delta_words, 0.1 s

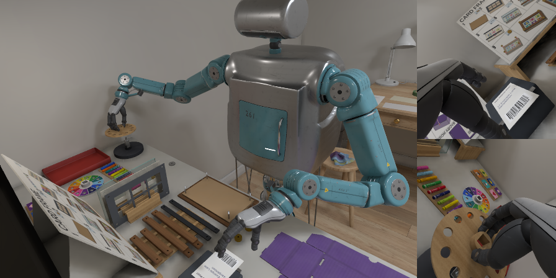R -468 515 1193, -1 100 -1, -53 -2 -85, 27, tips 15 26 124, 25 68 125, 7 68 125. L 32 549 471, -41 88 -24, 76 48 44, 96, tips 15 12 123, 21 -106 124, 4 -106 125. Base. Camera 1496, -3 46 89, 100 8 0

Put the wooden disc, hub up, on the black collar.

R down 24 away 29 tipaway 1 close 15t502524492i498488496m499487495 L right 0 tipaway 0 B500500500
